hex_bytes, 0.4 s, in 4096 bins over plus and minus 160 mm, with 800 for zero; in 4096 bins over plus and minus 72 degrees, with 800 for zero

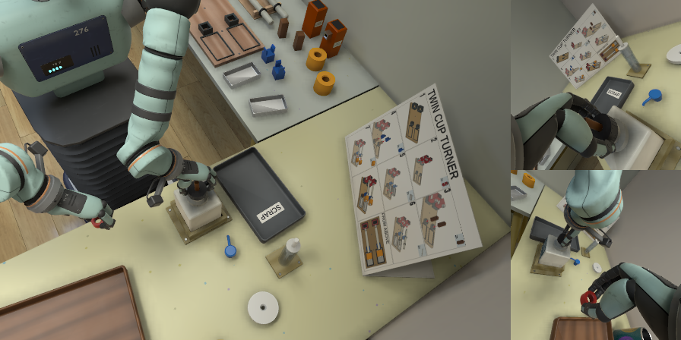R -233 727 274, 1 100 0, 99 -1 -17, 17, tips 13 24 104, 18 54 106, 4 52 105. L -51 814 392, 0 100 0, -95 0 -33, 41, tips 13 -11 105, 19 -66 105, 3 -64 105. Base. Camera 973, 9 87 48, 99 -10 0

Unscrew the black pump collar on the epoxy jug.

8027FC7FE800800800F8A8008008008008008008008008008077FF8007FE7FDD215C08038328017FA7AF80280B7A8801800800800
